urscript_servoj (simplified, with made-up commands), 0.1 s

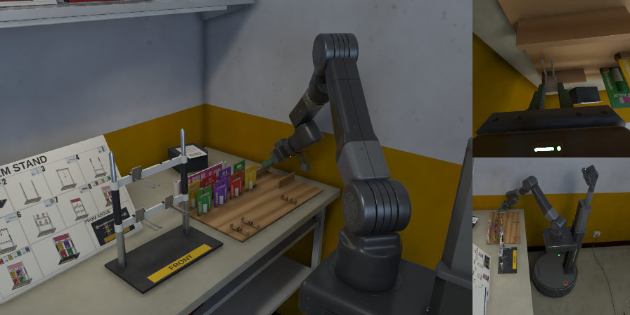R joints 43 55 73 69 30 -95, 603 -398 55, 74 -5 -68, 7 100 0, 25. Torso joints 467. Base. Camera -225 885 708, 56 -73 -38, -79 -61 1
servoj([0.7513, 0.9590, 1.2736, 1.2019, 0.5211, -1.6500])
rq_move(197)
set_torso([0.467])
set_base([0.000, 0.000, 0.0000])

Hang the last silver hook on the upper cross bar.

servoj([0.7503, 0.9536, 1.2742, 1.1941, 0.5224, -1.6403])
rq_move(255)
set_base([0.000, 0.000, 0.0001])
